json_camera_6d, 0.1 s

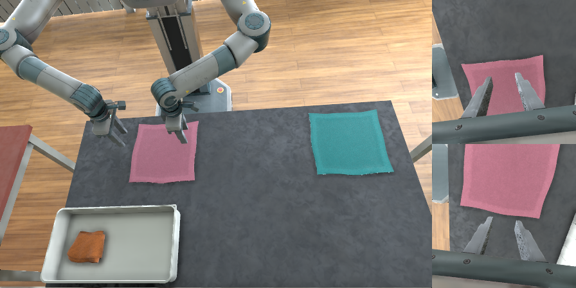R -369 -25 1080, 12 45 88, 0 89 -46, 48. L -122 -38 1055, 12 45 89, 1 89 -45, 49. Base. Camera 1056, -12 -45 -89
{"right": {"position": [-0.369, -0.025, 1.080], "rotation": [0.993, -0.055, -0.109, -0.001, 0.890, -0.456], "gripper": 0.048}, "left": {"position": [-0.122, -0.038, 1.055], "rotation": [0.993, -0.058, -0.102, 0.006, 0.892, -0.452], "gripper": 0.049}, "base": [0.000, 0.000, 0.000]}

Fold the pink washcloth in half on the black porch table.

{"right": {"position": [-0.370, -0.021, 1.081], "rotation": [0.992, -0.056, -0.111, 0.000, 0.892, -0.452], "gripper": 0.048}, "left": {"position": [-0.123, -0.034, 1.056], "rotation": [0.993, -0.059, -0.104, 0.006, 0.894, -0.448], "gripper": 0.049}, "base": [-0.002, 0.001, 0.000]}
